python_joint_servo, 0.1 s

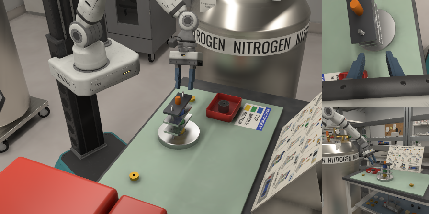R joints -16 25 103 -40 46 -66, 627 55 155, 31 -39 -87, -92 -35 -17, 40. Torso joints 496. Base. Camera 1519 -741 900, -65 50 -57, 64 77 -5
arm.servo_j([-0.279, 0.444, 1.804, -0.692, 0.808, -1.149])
arm.gripper.move(0.040)
torso.move(0.496)
base.move(0.000, 0.000, 0.000)

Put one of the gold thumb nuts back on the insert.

arm.servo_j([-0.286, 0.453, 1.802, -0.539, 0.805, -1.130])
base.move(0.000, 0.000, -0.001)
